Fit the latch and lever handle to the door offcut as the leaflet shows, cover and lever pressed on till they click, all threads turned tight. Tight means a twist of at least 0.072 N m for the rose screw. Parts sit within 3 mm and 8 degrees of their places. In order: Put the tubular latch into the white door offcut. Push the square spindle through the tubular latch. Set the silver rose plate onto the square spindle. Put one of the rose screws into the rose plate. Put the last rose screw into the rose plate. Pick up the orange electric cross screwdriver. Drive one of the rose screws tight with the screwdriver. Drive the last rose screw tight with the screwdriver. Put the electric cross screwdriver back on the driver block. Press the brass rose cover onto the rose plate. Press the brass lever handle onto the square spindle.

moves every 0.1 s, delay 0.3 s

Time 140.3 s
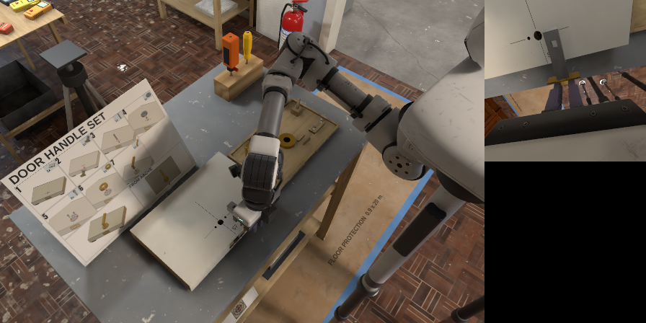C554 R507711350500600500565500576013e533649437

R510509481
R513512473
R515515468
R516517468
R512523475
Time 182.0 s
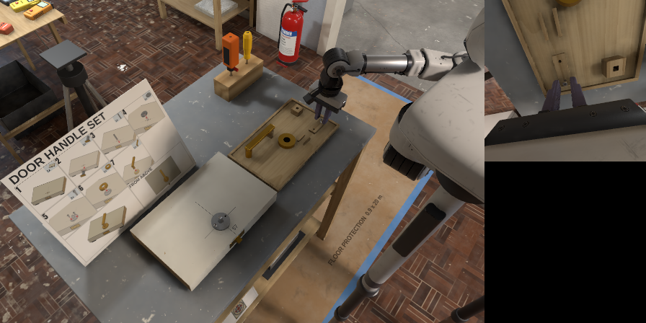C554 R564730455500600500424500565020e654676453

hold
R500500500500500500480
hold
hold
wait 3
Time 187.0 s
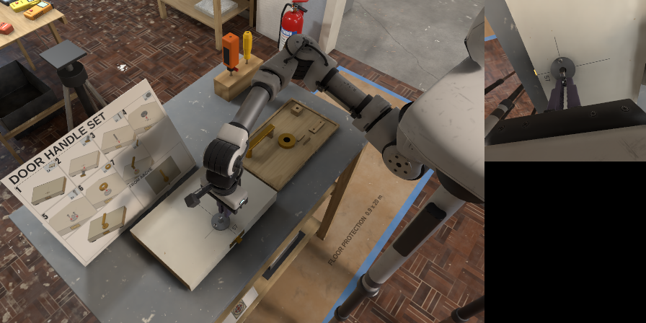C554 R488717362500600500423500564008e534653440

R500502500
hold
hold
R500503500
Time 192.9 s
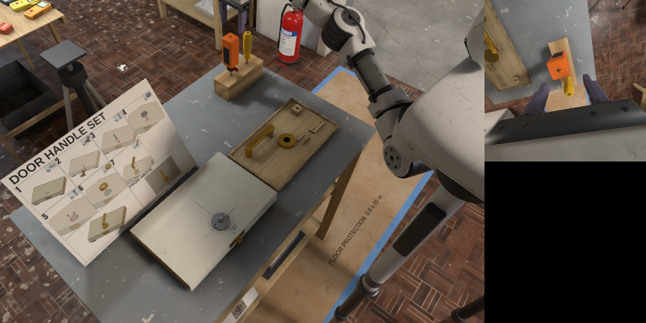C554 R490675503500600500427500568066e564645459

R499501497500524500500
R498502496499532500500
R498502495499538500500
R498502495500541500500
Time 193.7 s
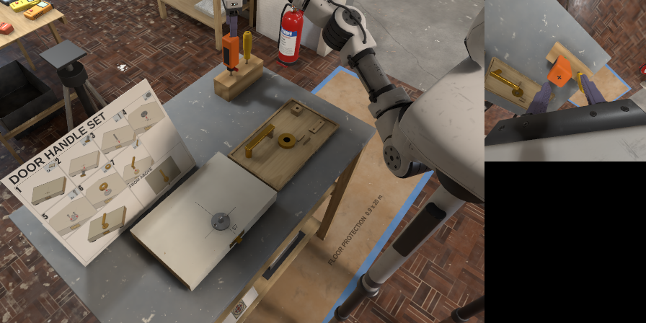C554 R489676501500600500494500600058e565645459

R497503494500535501500
R498504495500528501500
R500504498500521500500
R500505499499513500500
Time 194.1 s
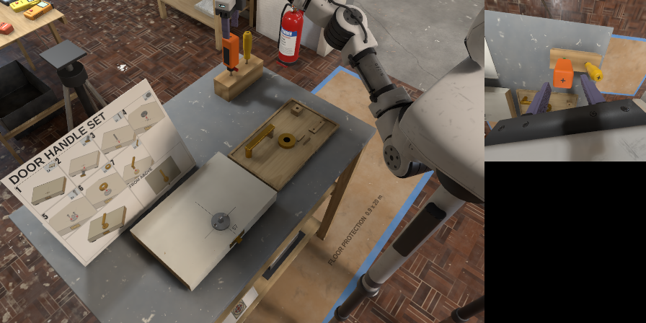C554 R489677499500600500541500591058e565645459

R500506500499506500500
R500509500
R500511500
R500517500
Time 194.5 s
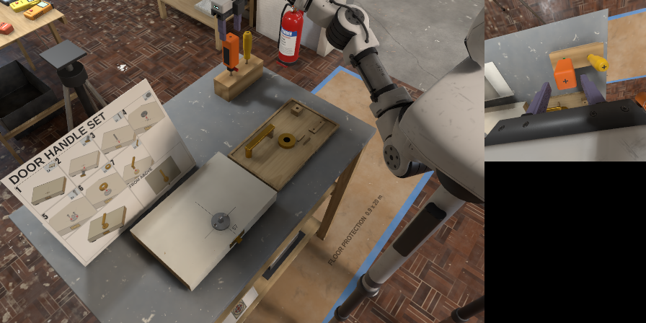C554 R488679498500600500564500577058e567645460

R500523500
R500528501
R500529500
R500527500
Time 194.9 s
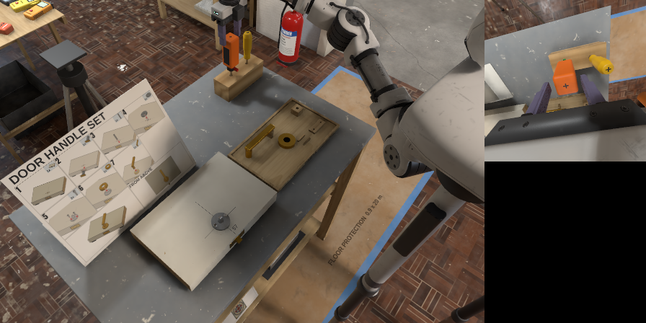C554 R488684498500600500564500577058e568647461

R500524500
R500517501
R500510500
R500504500
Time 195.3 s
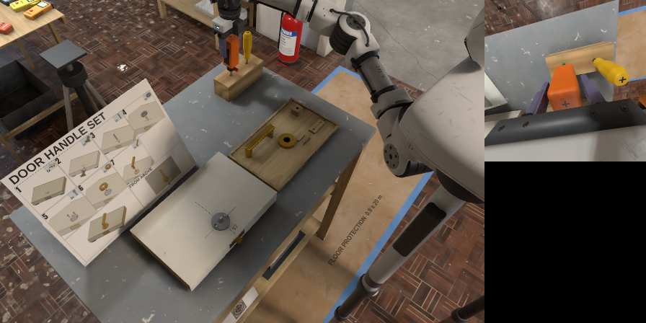C554 R488696498500600500564500577058e571653464

hold
hold
hold
hold
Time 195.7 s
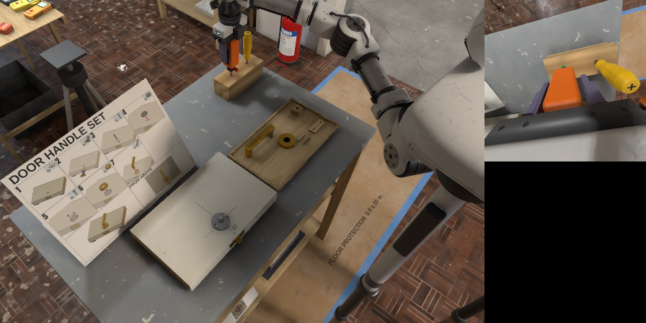C554 R488699498500600500564500577058e572655465

R500500500500500500460
R500500500500500500460
R500500500500500500460
hold
R500500500500500500460
R500500500500500500490
R500500500500500500490
R500500500500500500490
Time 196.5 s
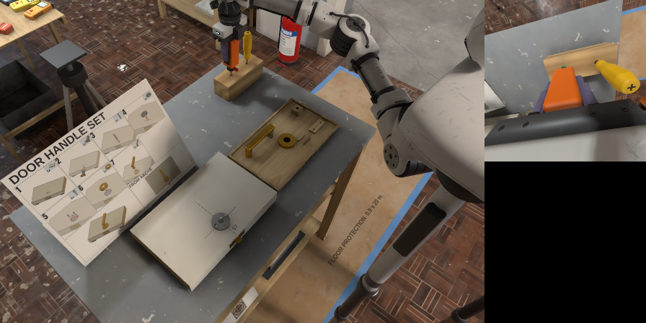C554 R488699498500600500564500577042e572655465

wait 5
R500495500
R500489499
R500476499
R500465499
R500453497
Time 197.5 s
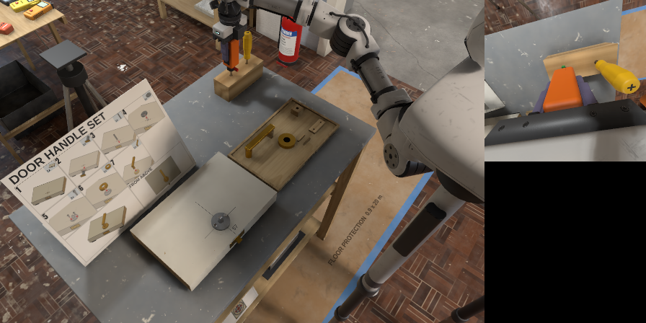C554 R488699498500600500564500577042e571655465

R500452491
R499465472e502485495
R498482454
R498495444
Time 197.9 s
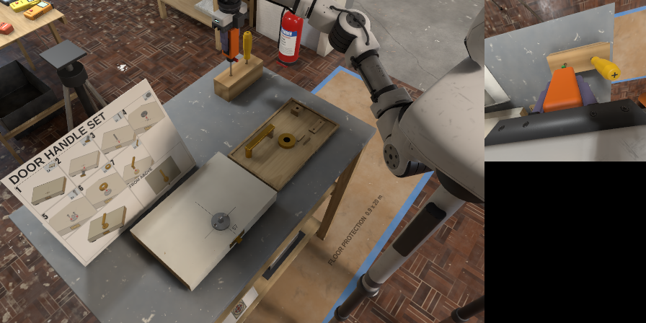C554 R488687498500600500564500577042e569649462

R498498441
R498499440
R498499440
R498499441
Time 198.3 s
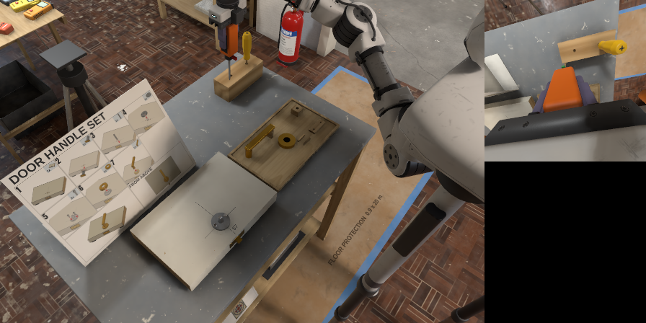C554 R487677483500600500564500577042e572644461

R498499441
R497499440
R497499440
R498499441
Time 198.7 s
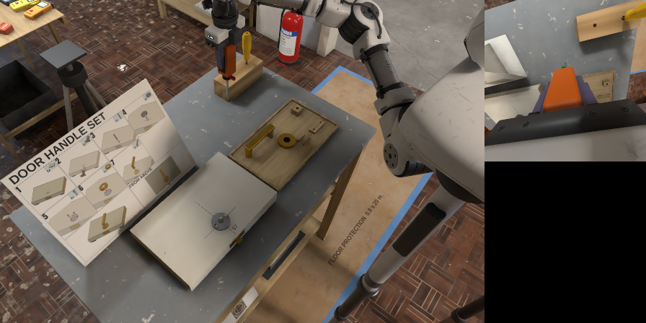C554 R487677459500600500564500577042e574642461

R498499441
R498499441
R497499441
R497499441e476497487
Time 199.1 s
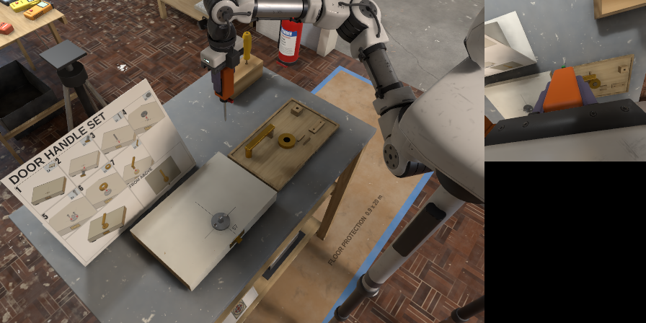C554 R486677435500600500564500577042e571639459

R498499441e469507488
R498499441e468507486
R498499442e470500481
R498498442500501500500
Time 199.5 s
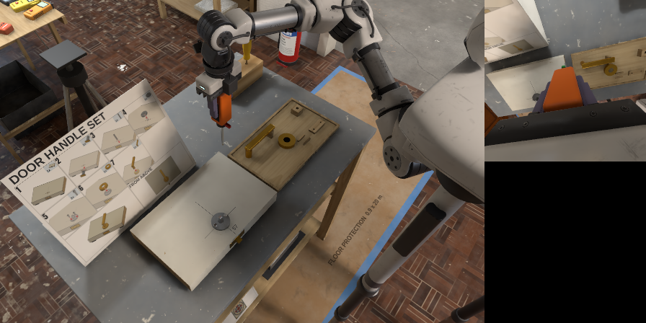C554 R484677412500600500564500577042e563636454

R498498441e468500475
R498499441e465507474
R497500443e467505471
R498500448
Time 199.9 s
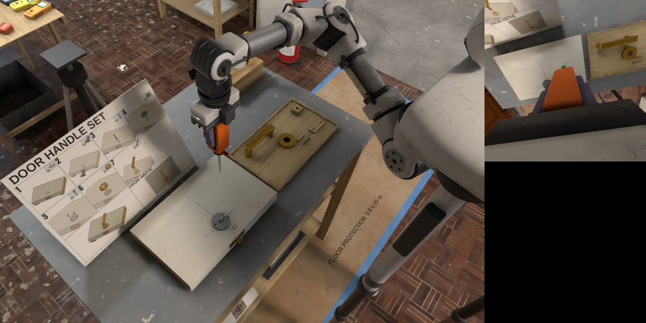C554 R484677388500600500564500577042e551636446

R498500454
R499502464499500500500
R499506475
R500508487
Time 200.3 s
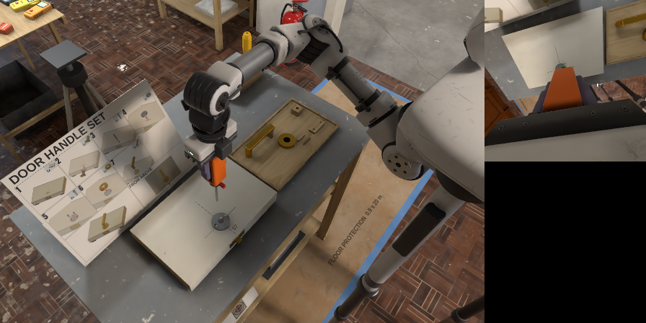C554 R482677363500600501565499576042e536636432

R500507496
R500504500
hold
hold
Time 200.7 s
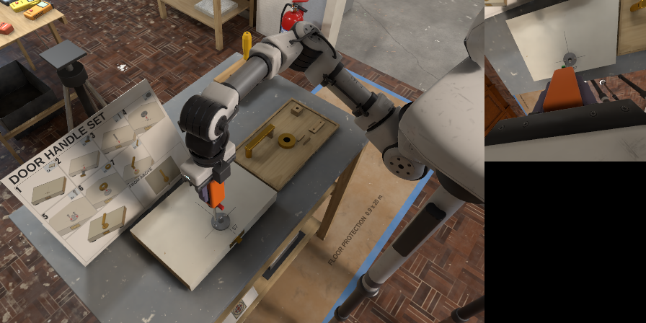C554 R482679354500600500565500576042e533637428

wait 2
R499502500
R498505501
R498506501
R499505501
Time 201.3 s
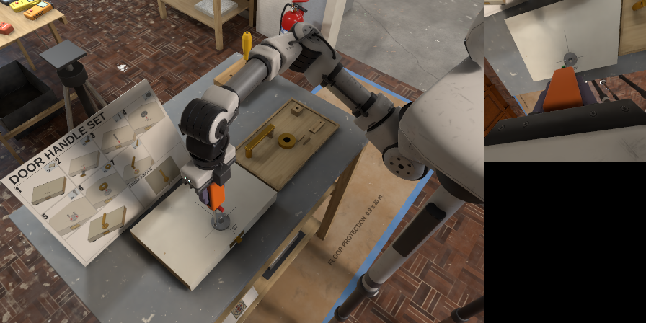C554 R482680354500600500565500576042e533637428

R500504500
R501504500
R500506500
R500508500
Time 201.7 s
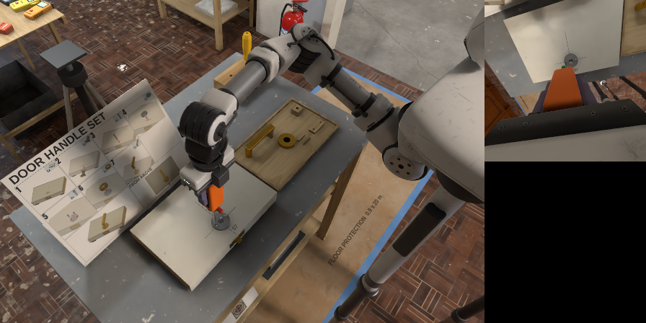C554 R481683355500600500564500576042e532638429

R499510500
R499512500
R499513501
R499513501500500500500
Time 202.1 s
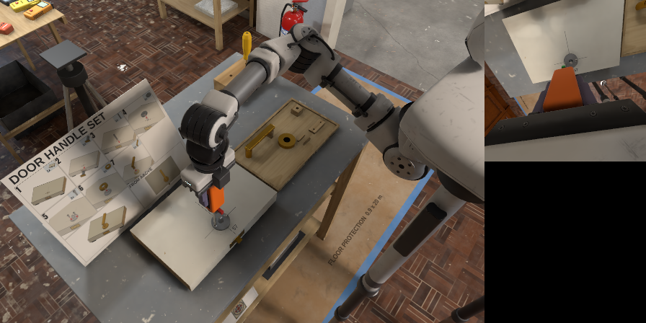C554 R482684354500600500564500576042e532639429

hold
hold
R498512501
hold
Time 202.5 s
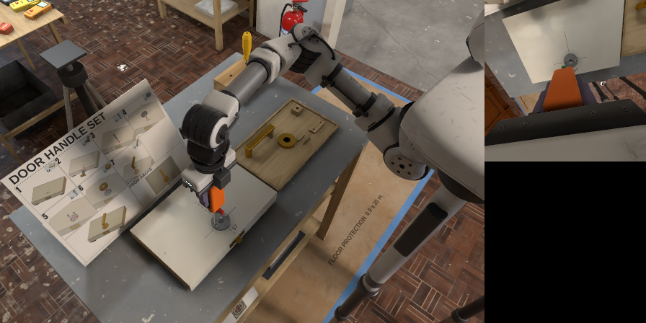C554 R482684354499600500564500577042e532639429

hold
hold
hold
hold
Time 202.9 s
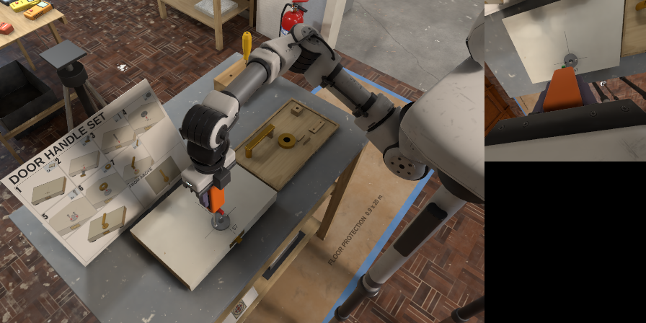C554 R482684354500600500564500577042e532639429

hold
hold
hold
hold
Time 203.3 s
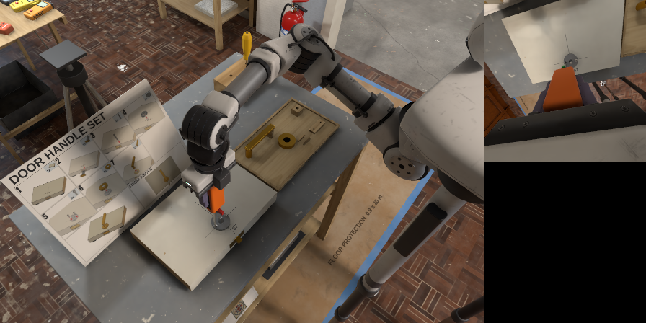C554 R482684354500600500564500577042e532639429

hold
hold
hold
hold
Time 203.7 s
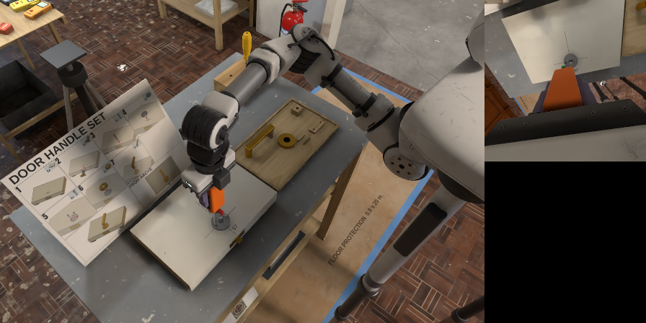C554 R482684354500600500564500577042e532639429

hold
hold
hold
hold
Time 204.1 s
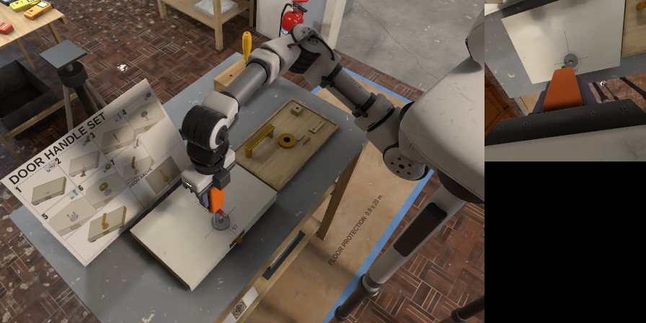C554 R482685354500600500564500577042e532639429

hold
hold
hold
R499505501499502500500
